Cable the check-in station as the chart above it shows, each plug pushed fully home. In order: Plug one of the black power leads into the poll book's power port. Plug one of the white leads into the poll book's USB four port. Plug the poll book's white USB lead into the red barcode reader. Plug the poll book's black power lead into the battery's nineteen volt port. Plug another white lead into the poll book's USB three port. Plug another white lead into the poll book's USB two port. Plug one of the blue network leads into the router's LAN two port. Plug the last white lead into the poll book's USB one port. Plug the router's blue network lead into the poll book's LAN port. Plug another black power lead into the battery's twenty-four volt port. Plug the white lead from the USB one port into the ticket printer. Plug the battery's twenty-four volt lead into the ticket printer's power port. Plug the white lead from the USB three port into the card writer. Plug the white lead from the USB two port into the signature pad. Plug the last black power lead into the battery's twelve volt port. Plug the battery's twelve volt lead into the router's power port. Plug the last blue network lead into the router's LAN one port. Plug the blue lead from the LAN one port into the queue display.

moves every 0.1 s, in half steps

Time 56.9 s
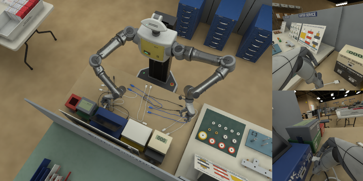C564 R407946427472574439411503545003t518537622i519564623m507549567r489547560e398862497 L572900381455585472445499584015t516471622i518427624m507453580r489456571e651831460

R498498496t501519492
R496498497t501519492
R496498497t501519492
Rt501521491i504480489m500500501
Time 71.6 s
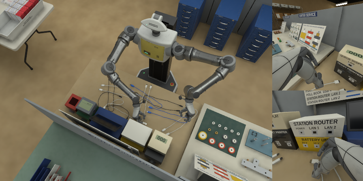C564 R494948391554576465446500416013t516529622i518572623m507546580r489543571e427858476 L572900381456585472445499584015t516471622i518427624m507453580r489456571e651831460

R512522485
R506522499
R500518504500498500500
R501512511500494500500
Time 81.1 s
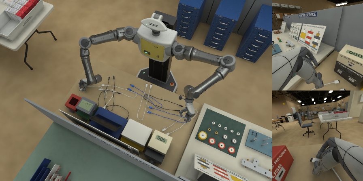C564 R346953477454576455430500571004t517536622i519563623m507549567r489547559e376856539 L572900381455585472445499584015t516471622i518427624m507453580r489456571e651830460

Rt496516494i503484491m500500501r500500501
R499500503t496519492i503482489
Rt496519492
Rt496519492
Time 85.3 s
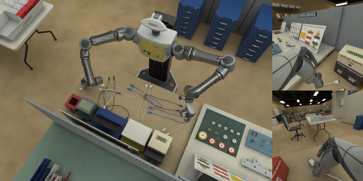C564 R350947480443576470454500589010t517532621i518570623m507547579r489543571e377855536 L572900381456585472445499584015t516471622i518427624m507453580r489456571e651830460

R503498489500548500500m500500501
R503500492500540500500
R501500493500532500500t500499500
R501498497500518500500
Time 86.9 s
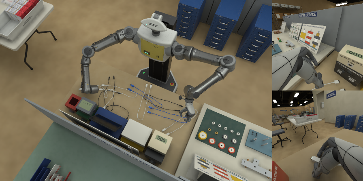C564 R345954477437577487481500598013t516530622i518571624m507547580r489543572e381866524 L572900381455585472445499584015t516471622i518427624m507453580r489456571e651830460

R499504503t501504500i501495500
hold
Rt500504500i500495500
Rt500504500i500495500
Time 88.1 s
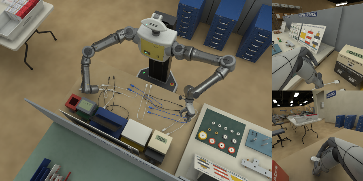C564 R345955477437577487480500598003t517535621i519563623m507547574r489544566e381867524 L572900381455585472445499584015t516471622i518427624m507453580r489456571e651830460

Rt502520493m500500497r500501497
Rt502520493m500500497r500501497
Rt502520493m500500497r500501497
Rt502520493m500500497
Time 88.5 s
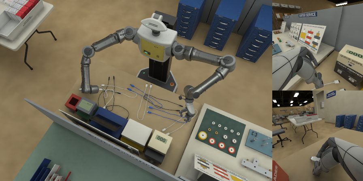C564 R345955477437577487480500598003t517535621i519563623m507547570r489545562e381867524 L572900381455585472445499584015t516471622i518427624m507453580r489456571e651830460

Rt502520493m500501497r500501498
Rt502520493
R499496503t503527489i505476485r500501499
R502478499500498500500t505537480i508467474
R507460492500490500500t504534482i507469477
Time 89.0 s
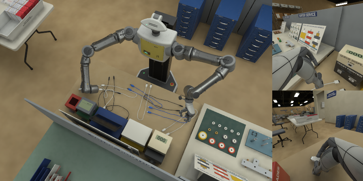C564 R345952477437577486479500598003t517537622i519563623m507548568r489546560e381865524 L571900381456585472445499584015t516471622i518427624m507453580r489456571e651830460

R517458485500474500500t503530486i506472482m500501499r499501499
R522466477500458500500t503524490i505476486m500501498r500501498
R520482474500446500500t502520492i504480489r500501498
R514496475500440500500t502523491i505478487r500501500
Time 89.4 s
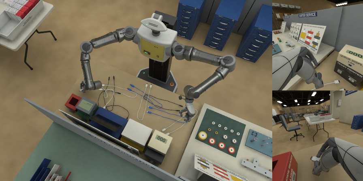C564 R349947470445577467448500586004t517536622i519563623m507549566r489547558e379858529 L572900381455585472445499584015t516471622i518427624m507453580r489456571e651830460

R508502476500438500500t503527488i506474484m500500501r500500501e491472527
R501502479500440500500t504531485i507471480
R495502482500444500500t504534482i507468477
R491502482500454500500t505538479i508466473
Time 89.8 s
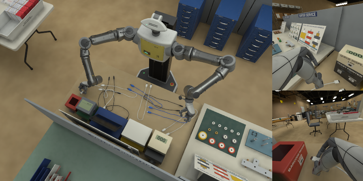C564 R350947465463577448418500557003t517537622i519563623m507549567r489547559e377852536 L572900381455585472445499584015t516471622i518427624m507453580r489456571e651831460

R486504473498472501500t505538478i509465472
R483506471497486499500t505537478i508465472
R490504480t504534481i508466475
Rt505536479i509464472
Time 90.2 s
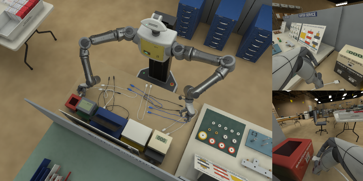C564 R348949459469577444413500549003t518538622i519564623m507549567r489547559e376853537 L572900380456585472445499584015t516471622i518427624m507453580r489456571e651831460

Rt504534481i508466475
R499498503t503529485i507470480m500500499r500500499
Rt502524488i505474484m500501498r500501498
Rt501519492i504478489
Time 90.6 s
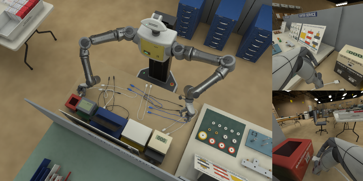C564 R348949459469576443413500549004t517537622i519564623m507550565r489547558e376853537 L572900381455585472445500584015t516471622i518427624m507453580r489456571e651831460

Rt501517493i503481490m500499500r499500500
R501498502501492502500t502517493i503481490m500499501r500500501
R504498503504478503500t501517493m500499502
R503498501503476501500t502517493r500500501
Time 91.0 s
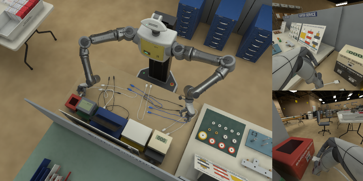C564 R348949459474577442408499540004t517536622i519563623m507549567r489547559e376852538 L572900381455585472445499584015t516471622i518427624m507453580r489456571e651831460

R500498496502486499500t502518493
R497498495t502518493
R497498495t502518493
Rt502518493
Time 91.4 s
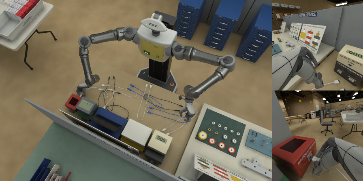C564 R348949458476578442407499537004t517536622i519563623m507549567r489547559e376851539 L572900381456585472445499584015t516471622i518427624m507453580r489456571e651831460

Rt502518493
Rt502518493
Rt502518493
Rt502518493
Rt502518493
R499498503t502518493
Rt502518493
R498498501t502518493
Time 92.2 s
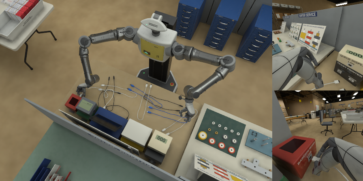C564 R348948458476578442407499537004t517536622i519563623m507549567r489547559e376851539 L572900381456585472445499584015t516471622i518427624m507453580r489456571e651831460

R497498499t502518493
R498498496t502518493
R498498496t502518492
R498498496t502518492
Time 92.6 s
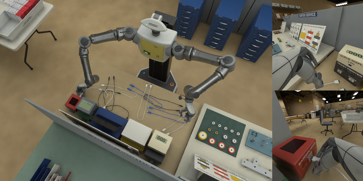C564 R347948457476578442407499537004t517536622i519563623m507549567r489547559e376852539 L572900381456585472445499584015t516471622i518427624m507453580r489456571e651831460

Rt502518493
R499498498t502522491i504478488
Rt503526488i506475484
Rt503530486i506472481
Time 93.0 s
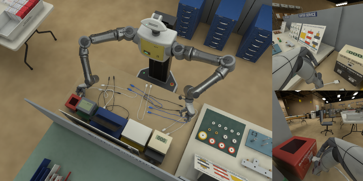C564 R347948457476578442407499537004t517536622i519563623m507549567r489547559e376852538 L572900381455585472445500584015t516471622i518427624m507453580r489456571e651831460

Rt504533483i507469478
Rt505538479i509466473
R500500500t505538479
R499500498t505538479
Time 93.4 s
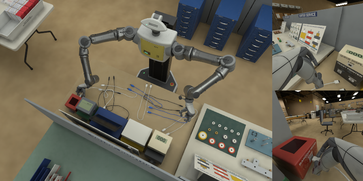C564 R347948457476578441407499537003t517537622i519564623m507549567r489547559e376852538 L572900381455585472445499584015t516471622i518427624m507453580r489456571e651831460

R497500495t505537478i509465472
R495500491t505537478
R492498488t505536479
R490498485t505536479i509464473
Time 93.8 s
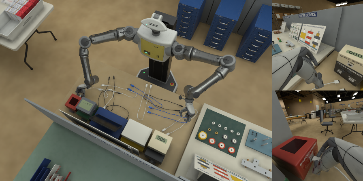C564 R346949456476578442407499537003t518537622i519564622m507549567r489547559e376852538 L572900381455585472445500584015t516471622i518427624m507453580r489456571e651831460

R490498480t505536479
R492498480t505536479
Rt505536479
Rt505537478
Rt505537478
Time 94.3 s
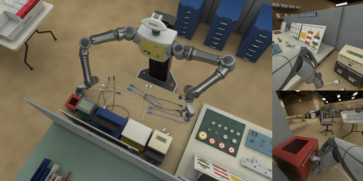C564 R346949455476578442407499537003t518538622i519564622m507549567r489547559e377853536 L572900381455585472445500584015t516471622i518427624m507453580r489456571e651831460

Rt505537478
R496498493t502520492i504480490
R499498503t500499500i500499500
R501498506500500500500i500501500
hold
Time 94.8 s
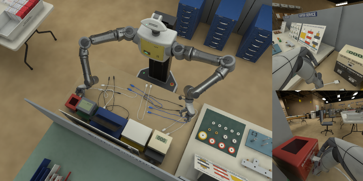C564 R346949455476578442407499537006t517535622i519566623m507549567r489547559e376853537 L572900380456585472445499584015t516471622i518427624m507453580r489456571e651831460

Rt500500499i500501500
hold
R505484511t499496500i499504500m500500501
R513460525t499494500i499506500m500499506r500498505
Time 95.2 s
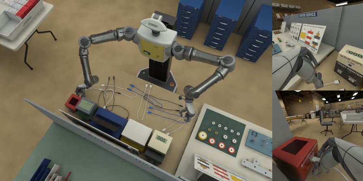C564 R347947456476578442407499537009t517533622i518569623m507549568r489547560e376852538 L572900381456585472445499584015t516471622i518427624m507453580r489456571e651831460

R519446537500494500500i499505501r501497507e494458541
R520450544500486500500t500498501i500501501m500500506r500499507e493456557
R522460543500472500500m500500506r500499506e495462568
R528470537500458500500m500499506r500499505
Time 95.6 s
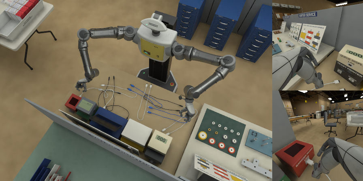C564 R352937465484578439403498523013t516530622i518571624m507548577r489544569e375843550 L572900381455585472445499584015t516471622i518427624m507453580r489456571e651830460

R540478529500448500500
R551482516497442499500m500500502
R562486506499438498500
R567490499499438498500
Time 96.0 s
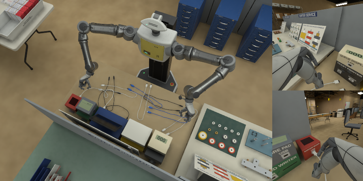C564 R364934467511578438402499481013t516530623i518571624m507547580r489544571e375838566 L572900381455585472445500584015t516471622i518427624m507453580r489456571e651830460

R571494493499438498500
R575496488499438498500e500508522
R581496483499438498500e497514513
R587496482498440496500e497506495
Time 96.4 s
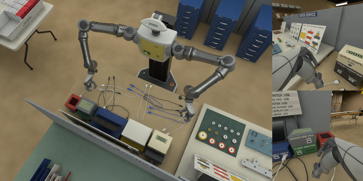C564 R382933464537578449420499440013t516530623i518571624m507547580r489544571e375839571 L572900381455585472445500584015t516471622i518427624m507453580r489456571e651830460

R599496478498438496500e498500465
R612500476499438498500e500488439
R618508475499444498500
R621522483499452498500
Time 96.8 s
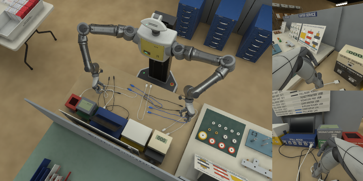C564 R406934460555577468451500413013t516530623i518571624m507547580r489544571e375837561 L572900381456585472445500584015t516471622i518427624m507453580r489456571e651830460

R614536491499462498500
R597544497499472498500
R580546502501482497500
R564544506499490498500e493568490
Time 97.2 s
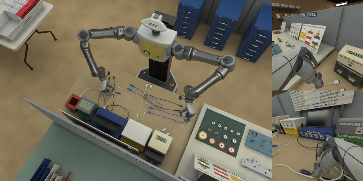C564 R426944460561577479468500405013t516530623i518571624m507547580r489544571e374846551 L572900381456585472445499584015t516471622i518427624m507453580r489456571e651830460

R543532505e494558501
Re497532504
R504500503
hold
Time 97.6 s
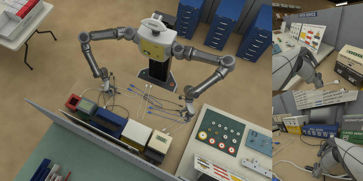C564 R430947461561577479468500405013t516530623i518571624m507547580r489544571e373854552 L572900381455585472445499584015t516471622i518427624m507453580r489456571e651831460

hold
R520504512
R536508522500502500500
R534516518
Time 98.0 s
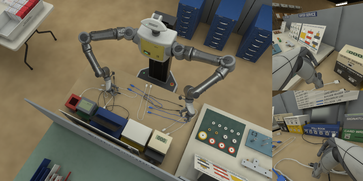C564 R435948463561577479468500405013t516530623i518571624m507547580r489544571e373858555 L572900381455585472446499584015t516471622i518427624m507453580r489456571e651831460

R519522506500500500500
R509524500e501532497
R504522498e501532502
R500512496500506500500e502534508
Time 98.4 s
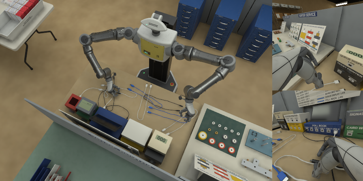C564 R436953463561577479468500405013t516530623i518571624m507547580r489544571e373866556 L572900381456585472445499584015t516471622i518427624m507453580r489456571e651830460

R497504490500512500500e501532511
R495500487500514500500
R495502487500514500500
R495504491498510501500
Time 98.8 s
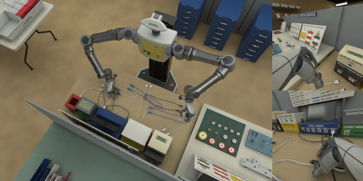C564 R435954459558577474459501409013t516530623i518571624m507547580r489544571e374872558 L572900381455585472445499584015t516471622i518427624m507453580r489456571e651830460

R499508498
hold
hold
hold
Rt500501500i500498500
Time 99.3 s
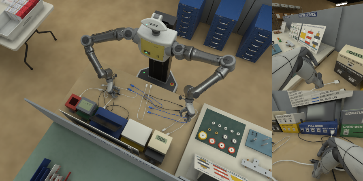C564 R435954459558577473458500409013t516530622i518571624m507547580r489544571e374874558 L572900381455585472445499584015t516471622i518427624m507453580r489456571e651830460

Rt500504500i500495500
Rt500500501
Ri501495500
Ri501495500
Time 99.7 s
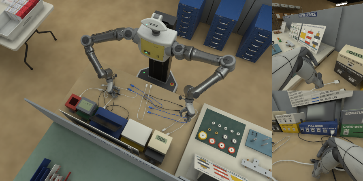C564 R435954459558577473458500409010t516530622i518566624m507547580r489544571e374874558 L572900381455585472445499584015t516471622i518427624m507453580r489456571e651830460

Ri501495500
Ri500495500
Ri500495500
Ri500495500
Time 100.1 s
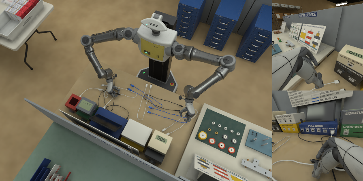C564 R435954459558577473458500409007t516530622i519560624m507547580r489544571e374874558 L572900381455585472445499584015t516471622i518427624m507453580r489456571e651830460

Ri501495500
Ri501495499
Ri501495499
Rt500503500i500497499
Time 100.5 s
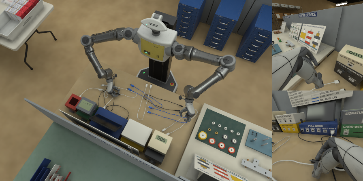C564 R435954459558577473458500409004t516530622i520555624m507547580r489544571e374874558 L572900381455585472445499584015t516471622i518427624m507453580r489456571e651830460

Rt501508498i501493496m500500498r500500498
Rt501513497i502489493m500500496r500500497
Rt501514497i502489493r500500497
Rt501513497i502489493m500500497r500500497
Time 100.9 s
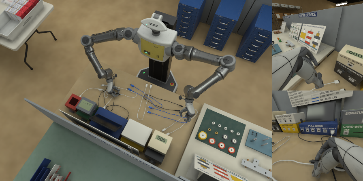C564 R435954459558577473458500409002t517532621i521553623m507547576r489544568e374874558 L572900381455585472445499584015t516471622i518427624m507453580r489456571e651830460

Rt501513497m500500497r500500497
Rt501513497m500500497r500500497
Rt501513497m500500497r500501497
Rt501513497m500500497r500501497
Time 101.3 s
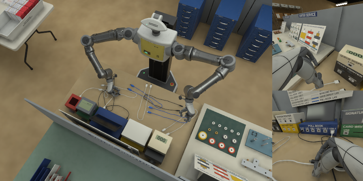C564 R435954459558577473458500409002t517532621i521553623m507548573r489544565e374874558 L572900381455585472445499584015t516471622i518427624m507453580r489456571e651830460

Rt501513497m500500497r500501497
Rt501513497m500500497r500501497
R498500501t502517495i503485490m500501498r500501498
R499484503t503529488i505475479m500501500r500501500
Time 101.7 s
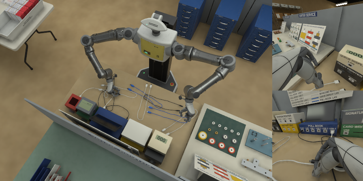C564 R435954459558577473458500409002t517532622i520553623m507548569r489546561e374874558 L572900381455585472445499584015t516471622i518427624m507453580r489456571e651830460

R501464502t505539480i508468468
R501440502t505538481i509468469m500500499r500501500
R501426502t504533485i507471475m500501497r500501498
R501426502t503526488i506474479
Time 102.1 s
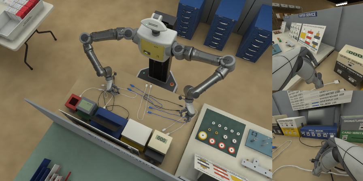C564 R435943459558577473457500409001t517535622i520555624m507549568r489547561e373865560 L572900381455585472445499584015t516471622i518427624m507453580r489456571e651830460

R501438502t503524489i506475481r500501498
R501464502t503528486i507473477
Rt504532484i508470474m500500501r500499500
R501498502t504531484
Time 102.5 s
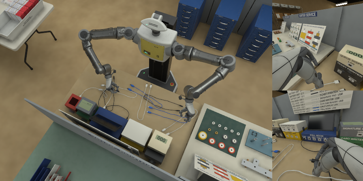C564 R435935459558577473458500409001t517535622i520555624m507549566r489547559e373859560 L572900381455585472445499584015t516471622i518427624m507453580r489456571e651830460

Rt503526488i507474479m500500499r500500499
Rt502521491i505478484 B500501500
Rt502518492i505481486r500501500 B500510500
Rt502518492m500500501r500500501 B500524499
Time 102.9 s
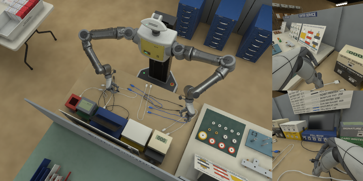C564 R436935459558577473458500409001t517534622i520555624m507549566r489547558e374859560 L572899380456585471445500584015t516471622i518427624m507453580r489456571e652830459

R506498499t502518492 B500537498
Rt501518493i504481487 B500541498
Rt501519493 B500536498
Rt501519493m500499501r500500501 B500521499
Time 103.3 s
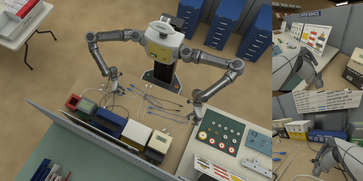C564 R451934451558577473457500410002t517534622i520555624m507549567r489547559e388859553 L587900372455585472446499584015t516471622i518427624m507453580r489456571e665830452

Rt502519493
Rt502519493
Rt502519493
Rt502519493
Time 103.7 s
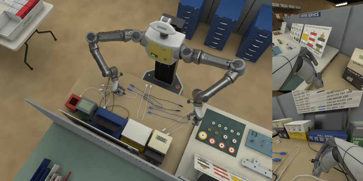C564 R450935452558576472457500410001t517534622i520555624m507548567r489547560e389859553 L586899373456585472446500584015t516471622i518427624m507453580r489456571e667830450

Rt502519493
Rt502519493
Rt502519493
Rt502519493
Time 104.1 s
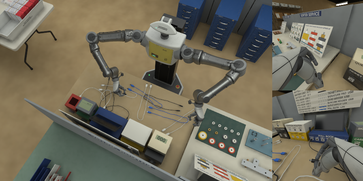C564 R452935451558577473457500410001t517534622i520555624m507548567r489547560e389859553 L588900372455585472446499584015t516471622i518427624m507453580r489456571e667830451

Rt502519493
Rt502519493
Rt502519493
R504496498t502519493
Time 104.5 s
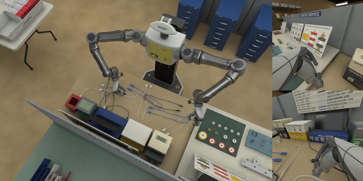C564 R451935451558577472457500410001t517534622i520555624m507548567r489547560e389859553 L587900372455585472446499584015t516471622i518427624m507453580r489456571e667830451

R511488490t502519493
R519480476500502500500t502519493
R534482457500508500500t502519493
R548490441500518500500t502519493
